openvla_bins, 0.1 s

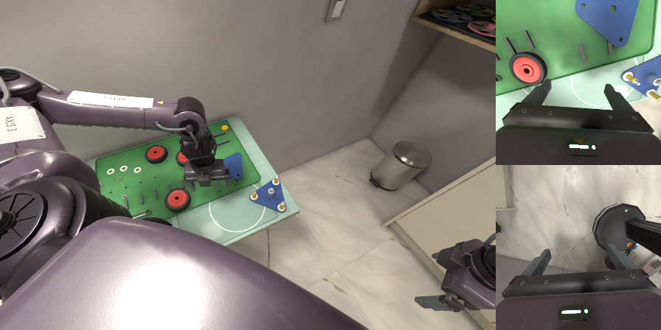R 408 251 433, 0 59 81, -70 58 -42, 110. L -123 72 652, 1 58 81, 100 -5 3, 104. Base. Head 30 54. Camera 1471, 0 -59 -81

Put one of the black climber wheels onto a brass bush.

128 128 128 128 128 128 255 109 130 128 128 131 131 254 128 128 128 128 128
